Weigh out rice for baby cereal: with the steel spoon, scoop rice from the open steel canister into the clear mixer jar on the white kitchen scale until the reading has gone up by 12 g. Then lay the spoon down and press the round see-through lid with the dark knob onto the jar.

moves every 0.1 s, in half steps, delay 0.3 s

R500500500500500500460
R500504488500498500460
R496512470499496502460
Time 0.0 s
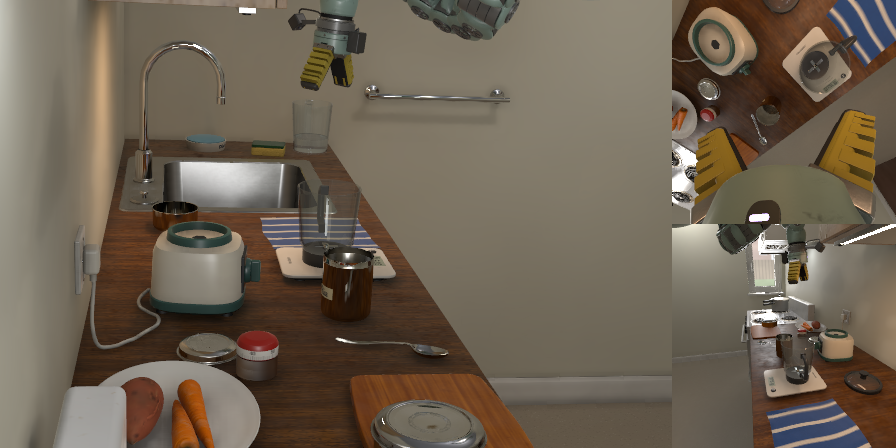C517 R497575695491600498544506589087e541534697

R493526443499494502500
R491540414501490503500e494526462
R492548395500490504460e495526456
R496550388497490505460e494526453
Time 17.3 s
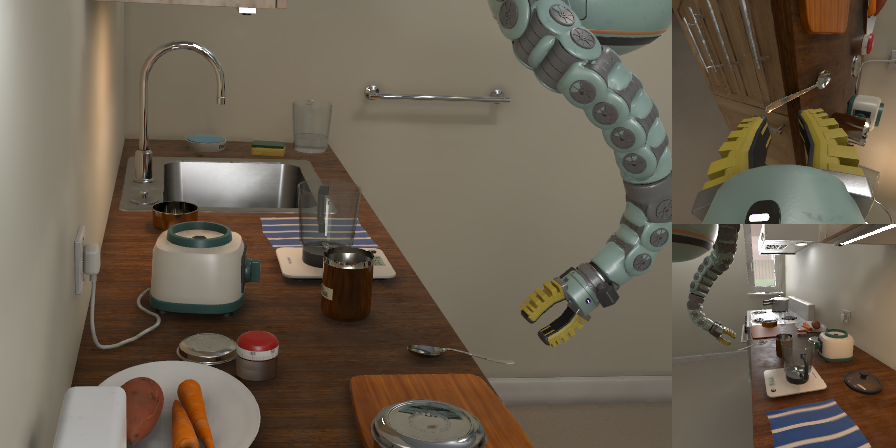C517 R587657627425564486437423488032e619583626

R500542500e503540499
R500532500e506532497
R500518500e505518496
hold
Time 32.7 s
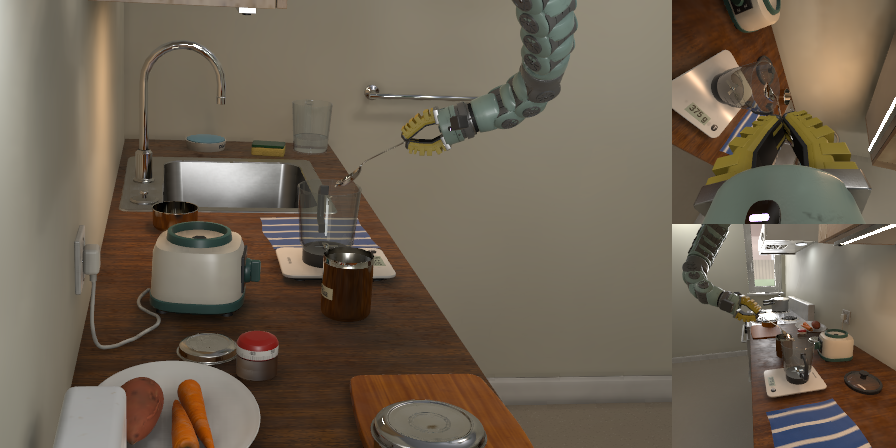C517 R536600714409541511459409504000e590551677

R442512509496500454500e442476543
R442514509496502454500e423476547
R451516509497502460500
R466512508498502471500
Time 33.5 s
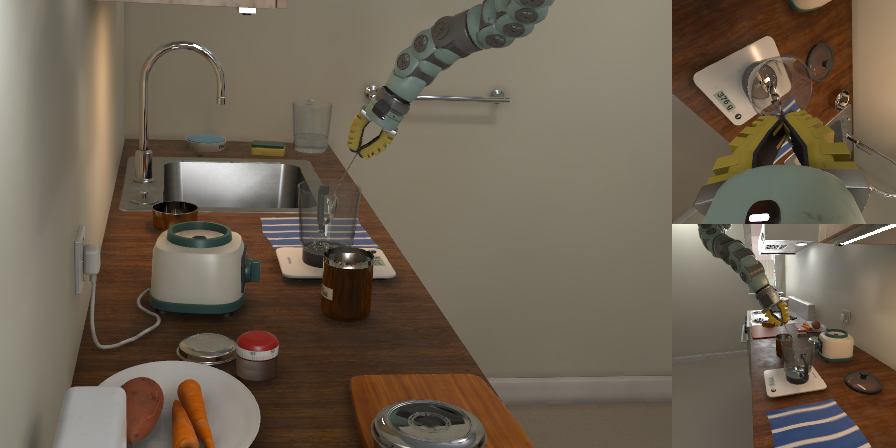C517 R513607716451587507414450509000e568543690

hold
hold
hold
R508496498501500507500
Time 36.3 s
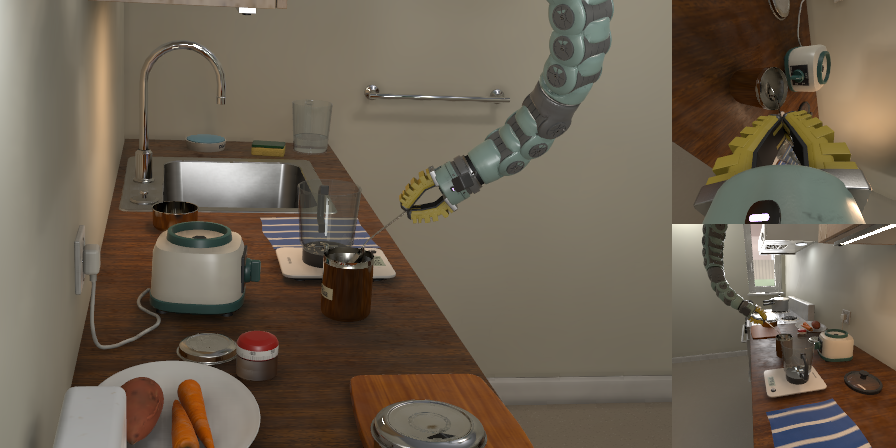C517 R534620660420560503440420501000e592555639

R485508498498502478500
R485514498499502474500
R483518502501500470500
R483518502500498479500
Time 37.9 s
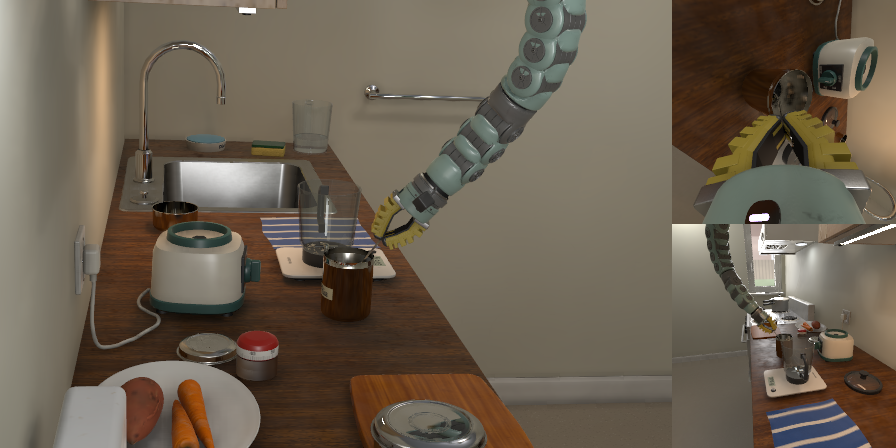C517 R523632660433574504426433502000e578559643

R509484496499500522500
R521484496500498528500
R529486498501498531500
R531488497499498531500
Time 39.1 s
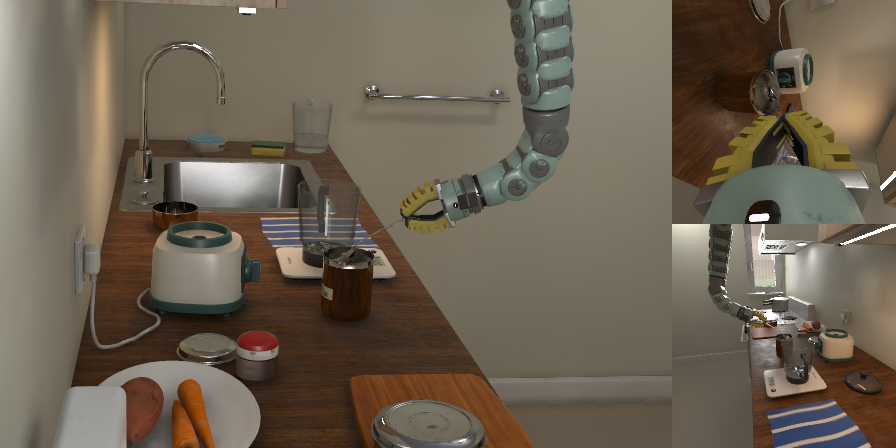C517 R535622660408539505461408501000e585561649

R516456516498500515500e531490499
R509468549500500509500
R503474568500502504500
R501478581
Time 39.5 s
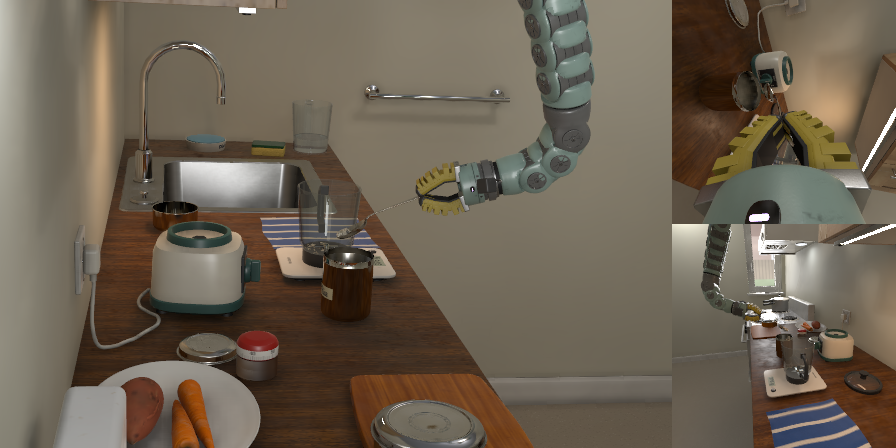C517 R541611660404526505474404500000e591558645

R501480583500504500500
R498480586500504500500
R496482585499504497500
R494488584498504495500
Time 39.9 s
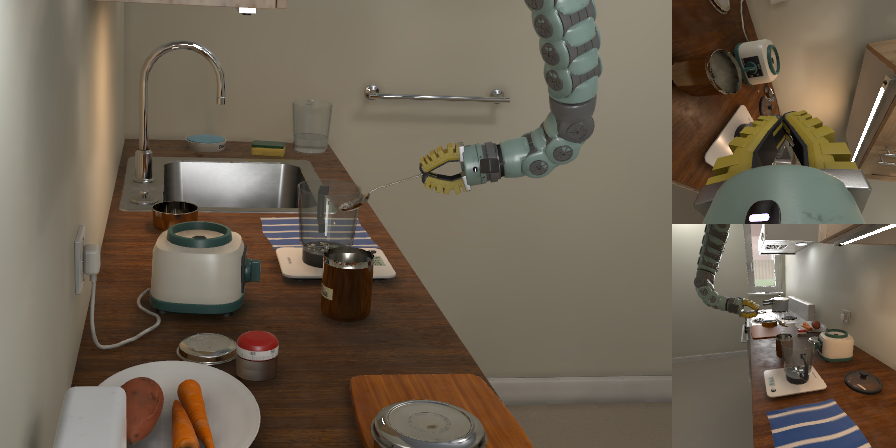C517 R542605673403522506478403501000e595557651

R490492584499506493500
R488492587500506491500
R486494582500506488500
R485494581500504488500
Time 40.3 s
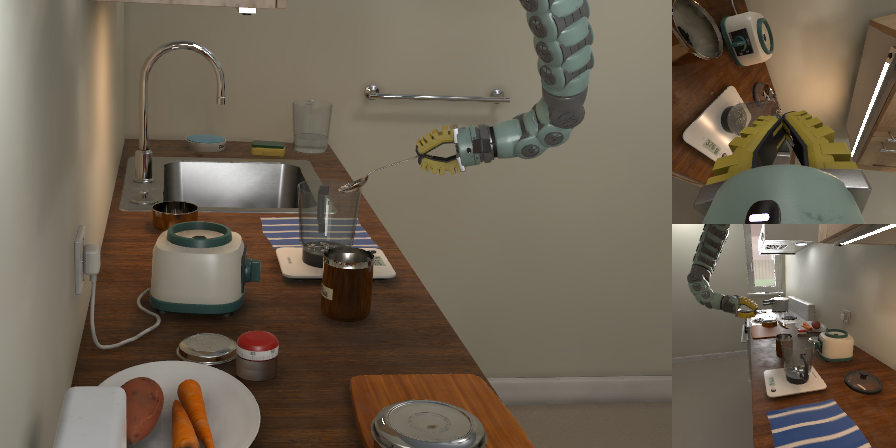C517 R541601691403524508476403502000e594555662

R477502561498504478500
R468508533497502469500
R457512511496502461500e501482503
R450518507495500456500e490476517
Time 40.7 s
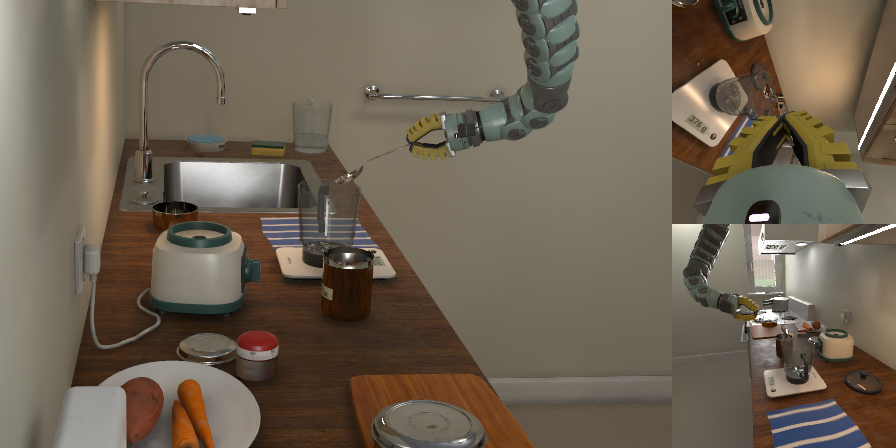C517 R538600709406532512469405503000e590553674

R442520506494500453500
R445514508496500454500
R453508506498500455500
R455508507497500457500
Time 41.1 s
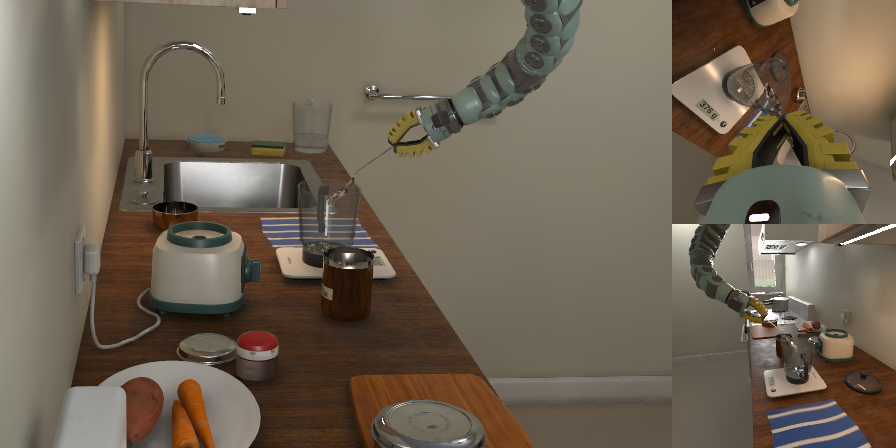C517 R529603714418557510444418506000e588550678

R452514508495500456500
R456514510496502461500
R469512506499502469500
R486510504499502481500
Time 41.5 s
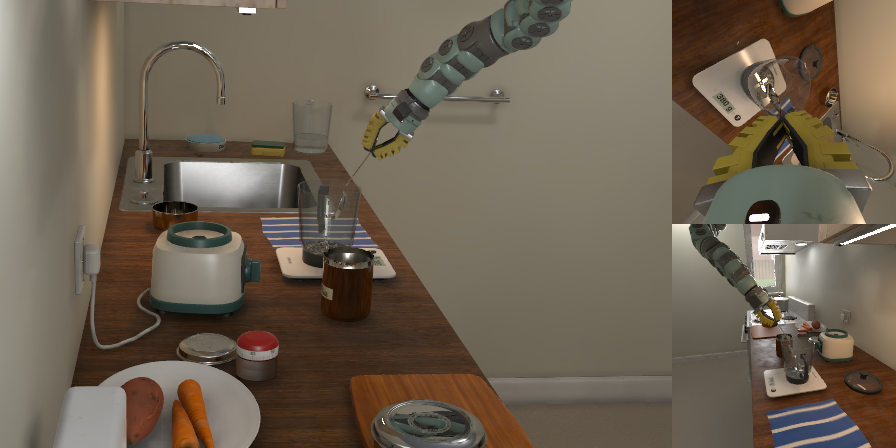C517 R518606715442581508420441508000e578542689

R494504499
hold
hold
hold
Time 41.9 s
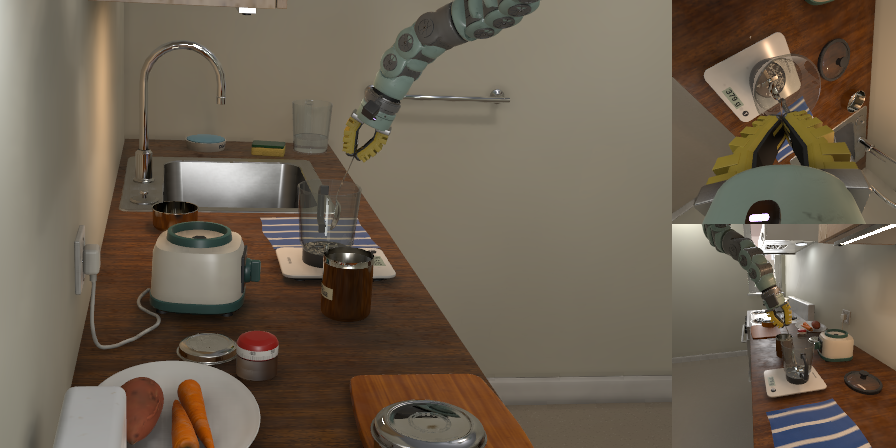C517 R511609716461592507409460510000e562540693

hold
hold
hold
hold
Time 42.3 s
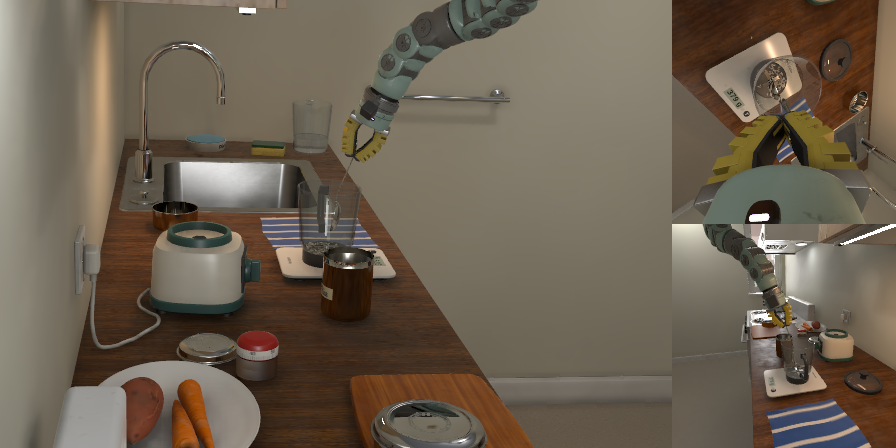C517 R511609716462592507408461510000e562540693

hold
hold
hold
hold
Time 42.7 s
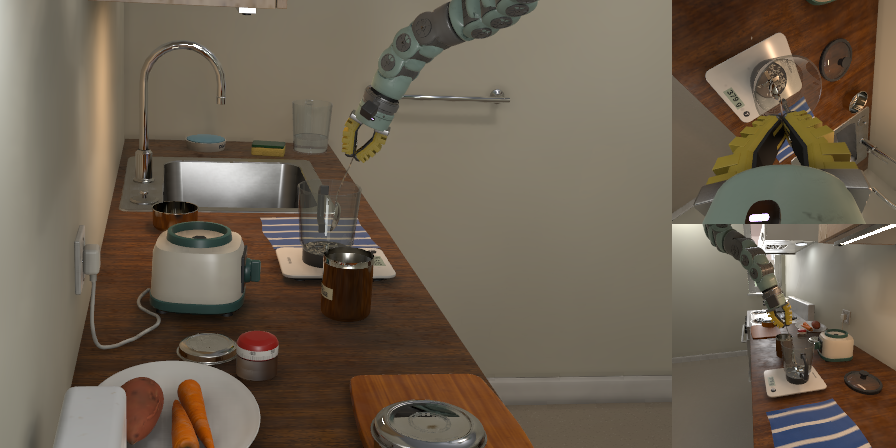C517 R511609716461592507409461510000e562540693

hold
hold
hold
hold
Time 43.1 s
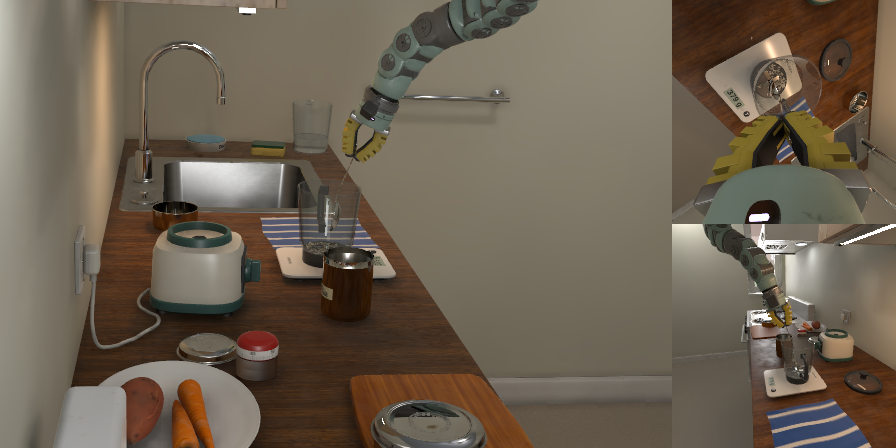C517 R511609716461592507409461510000e562540693

hold
hold
hold
hold
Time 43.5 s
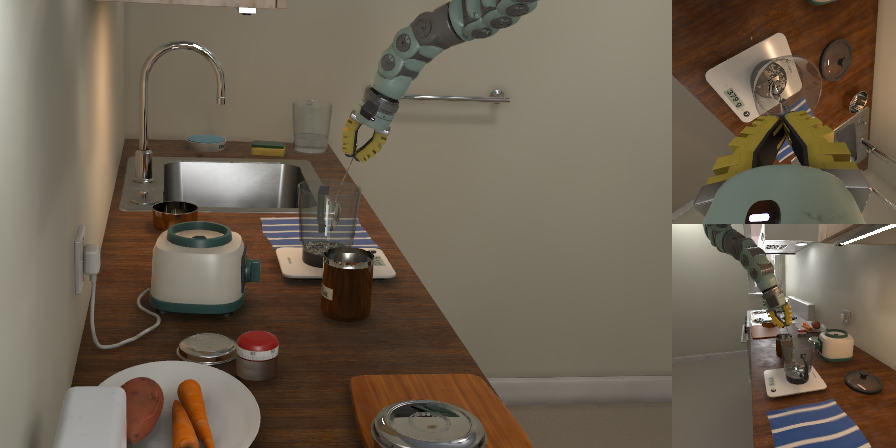C517 R511609716461592507409461510000e562540693

hold
hold
hold
hold
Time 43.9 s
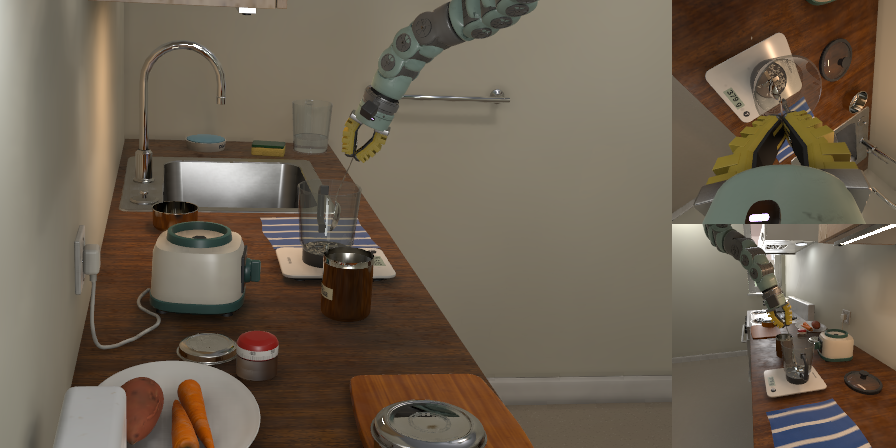C517 R511609716461592507409461510000e562540693

hold
hold
hold
hold
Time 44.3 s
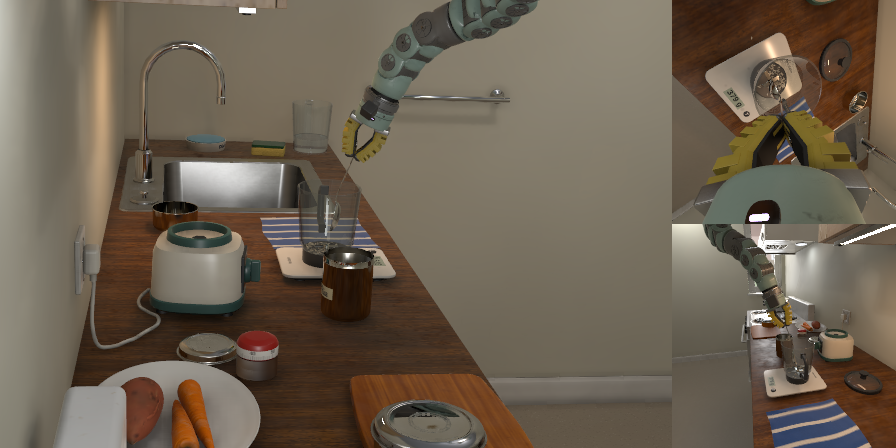C517 R511609716461592507409461510000e562540693

hold
hold
hold
hold
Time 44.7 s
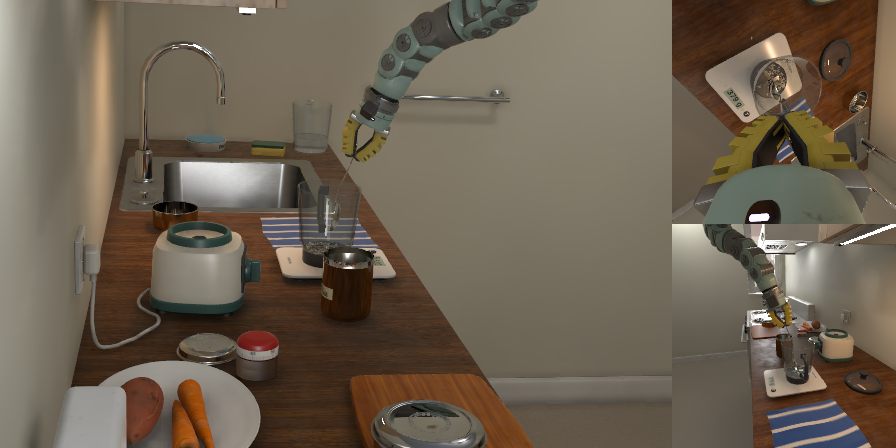C517 R511609716461592507409461510000e562540693

hold
hold
hold
hold
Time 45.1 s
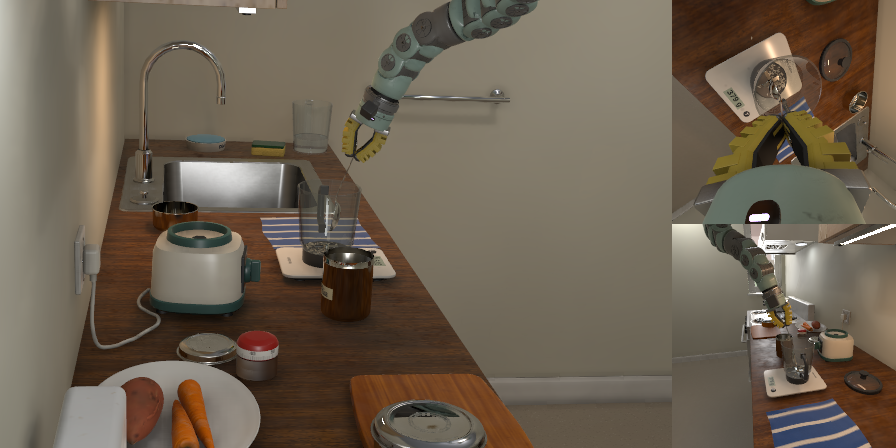C517 R511609716461592507409461510000e562540693

hold
hold
hold
hold
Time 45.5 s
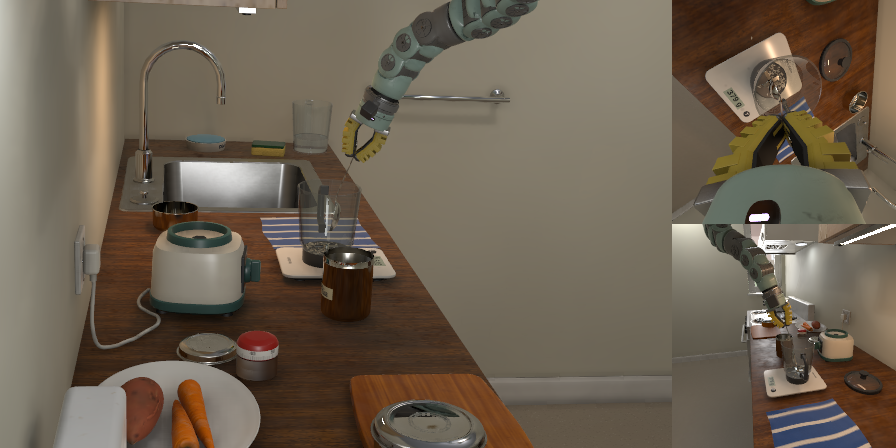C517 R511609716461592507409461510000e562540693

hold
hold
hold
hold
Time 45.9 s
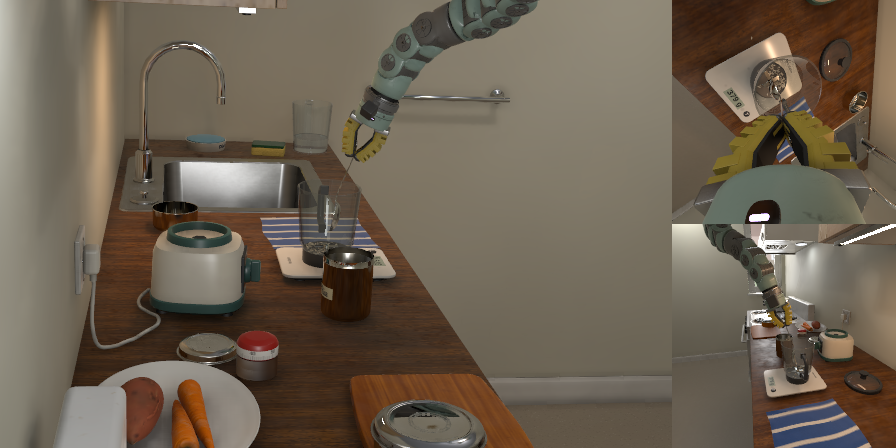C517 R511609716461592507409461510000e562540693

hold
hold
hold
hold
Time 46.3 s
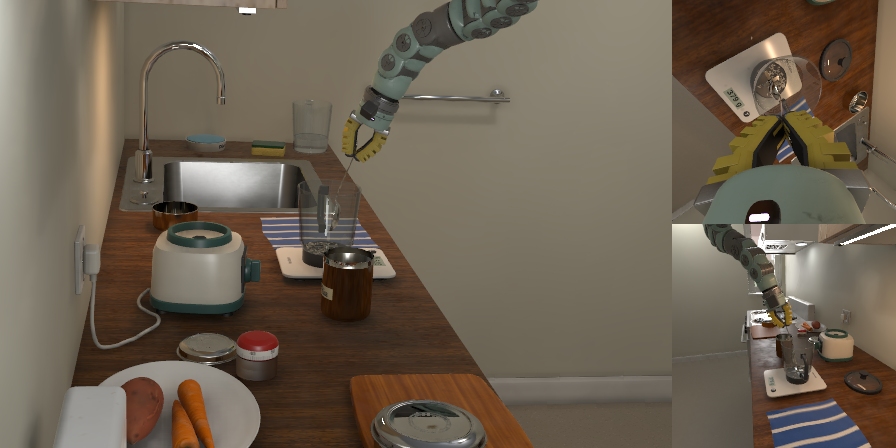C517 R511609716461592507409461510000e562540693

hold
hold
hold
hold
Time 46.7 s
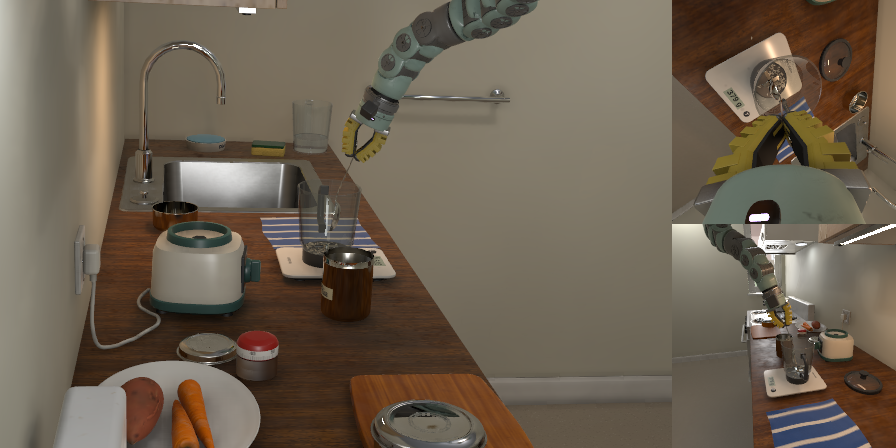C517 R511609716461592507409461510000e562540693

hold
hold
R507496499501500507500
R517490498500500516500
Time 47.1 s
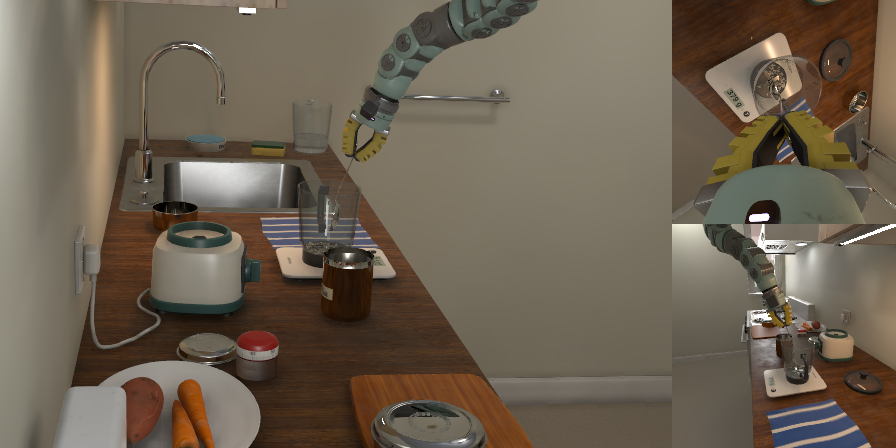C517 R511609716461592507409461510000e562540693

R535486495502500529500
R544484490504500541500
R552490490504500546500
R543490492505500544500
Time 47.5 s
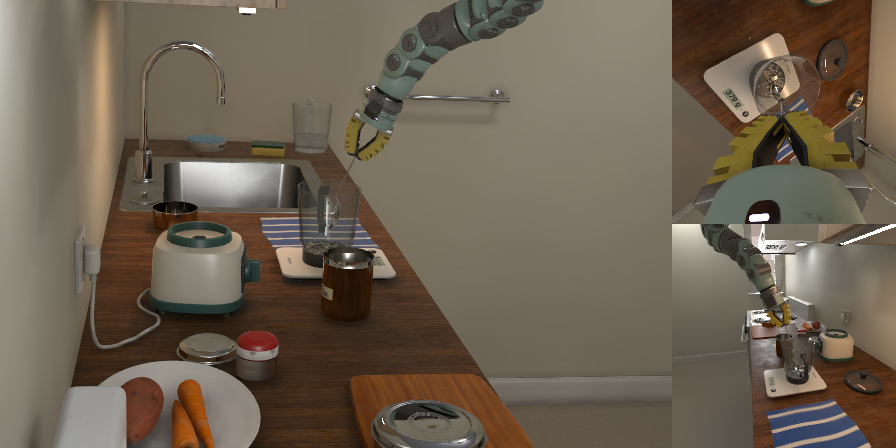C517 R513608716457590507411456510000e566540692

R541480493504500546500
R546462491504500550500
R549452486507500550500
R544456470507498545500
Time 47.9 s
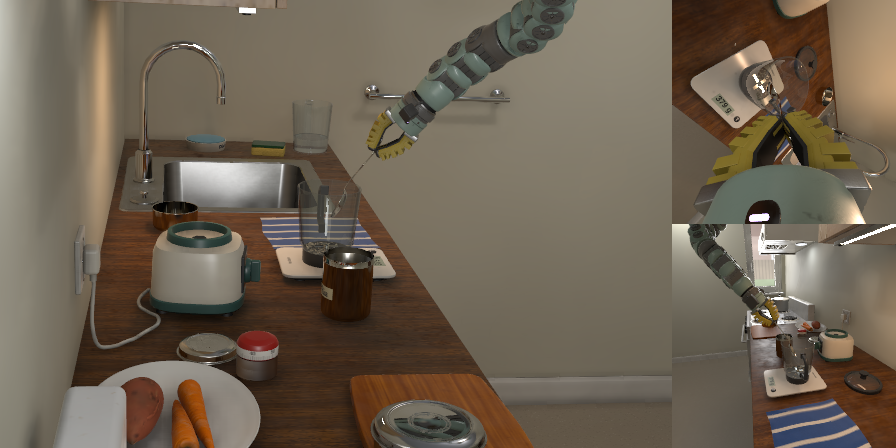C517 R523605714432572510428431508000e584545684

R534470443506496531500
R524488408502492513500
R517504384499492502500
R515516380498492499500
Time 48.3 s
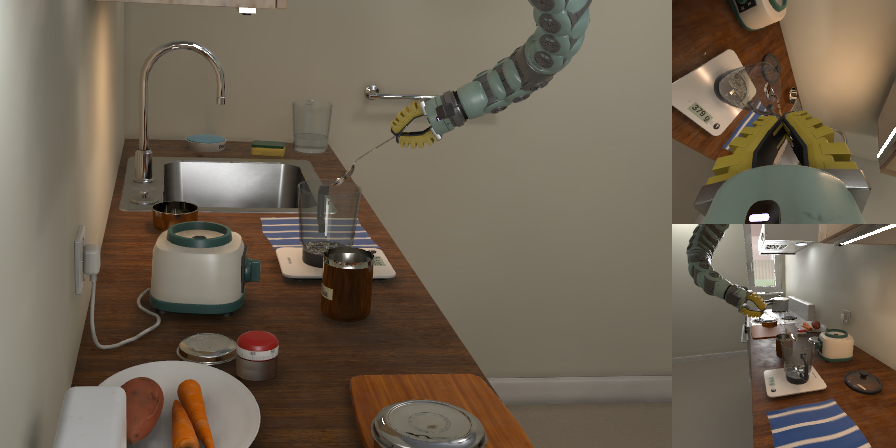C517 R533596711411544512456410505000e593550673

R510530389499492497500
R503546396500494496500e505510441
R498556401498494495500
R500560402
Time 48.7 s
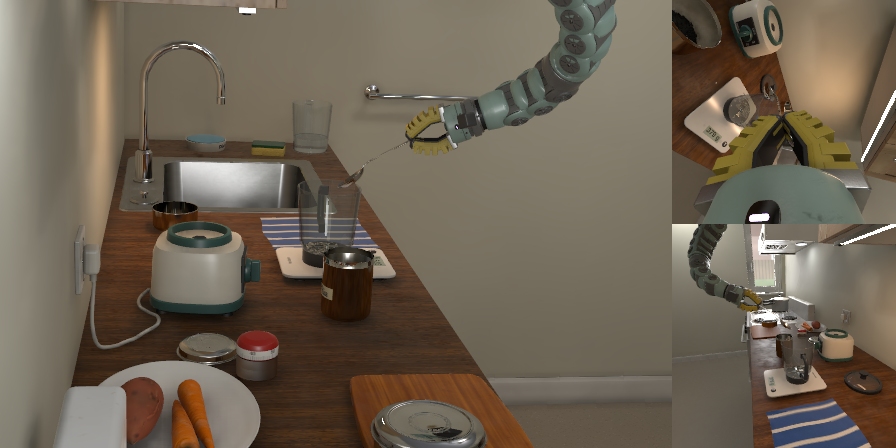C517 R537596689409540509460408503000e600549655

R496562417499496490500
R488560443498496478500
R483560472498496467500
R482556492497498460500
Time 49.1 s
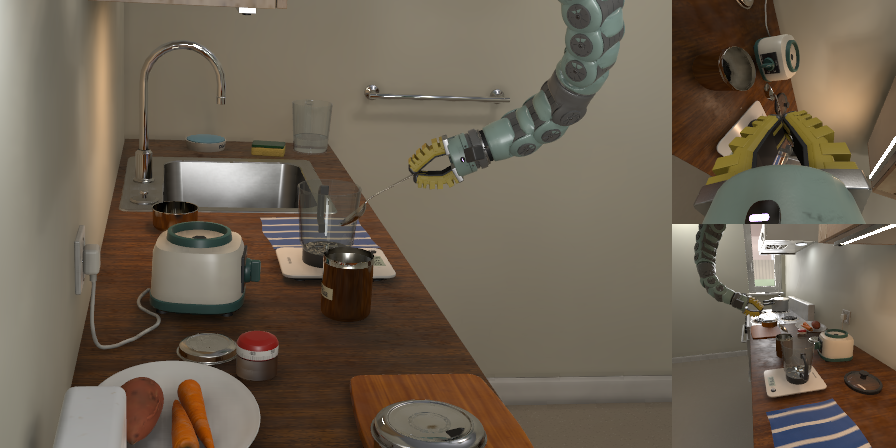C517 R537607668409542506458409501000e598553643

R485540503500500463500
R491520504502500476500
R496506503502500485500
R501506503501500487500
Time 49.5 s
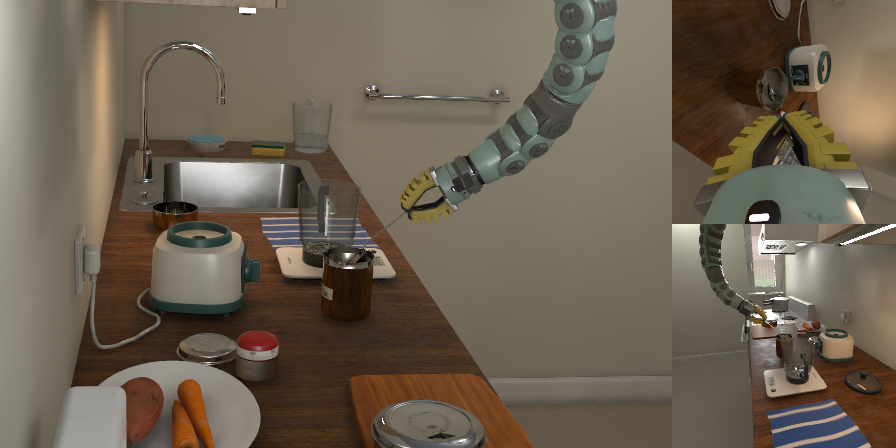C517 R534621660420560503440420502000e593555641

R498506503500500488500
R490500501499500493500
R485496498499500493500
R489500499500502491500e486500488
